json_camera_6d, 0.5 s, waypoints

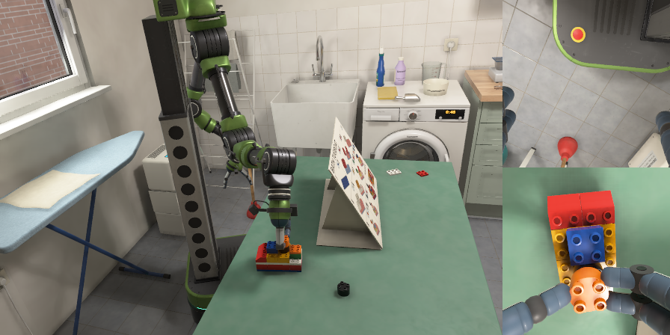R 90 212 1054, 12 85 52, 15 -53 84, 24, tips 0 -20 128, 12 20 130, -12 21 130. L -76 93 2115, 15 89 44, -99 17 -1, 126, tips 0 75 145, 12 -74 147, -12 -74 147. Base. Camera 1627, -11 -89 -44
{"right": {"position": [0.090, 0.212, 1.054], "rotation": [-0.982, 0.022, 0.187, 0.147, -0.528, 0.836], "gripper": 0.024, "thumb": [0.000, -0.020, 0.128], "index": [0.012, 0.020, 0.130], "middle": [-0.012, 0.021, 0.130]}, "left": {"position": [-0.076, 0.093, 2.115], "rotation": [0.081, 0.433, -0.898, -0.986, 0.166, -0.008], "gripper": 0.126, "thumb": [0.000, 0.075, 0.145], "index": [0.012, -0.074, 0.147], "middle": [-0.012, -0.074, 0.147]}, "base": [0.000, 0.000, 0.000]}

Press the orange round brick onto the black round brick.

{"right": {"position": [0.090, 0.209, 1.056], "rotation": [-0.984, 0.024, 0.179, 0.141, -0.511, 0.848], "gripper": 0.009, "thumb": [0.000, -0.014, 0.126], "index": [0.012, 0.014, 0.127], "middle": [-0.012, 0.013, 0.126]}, "left": {"position": [-0.076, 0.093, 2.115], "rotation": [0.081, 0.433, -0.898, -0.986, 0.166, -0.009], "gripper": 0.126, "thumb": [0.000, 0.075, 0.145], "index": [0.012, -0.074, 0.147], "middle": [-0.012, -0.074, 0.147]}, "base": [0.000, 0.000, 0.000]}
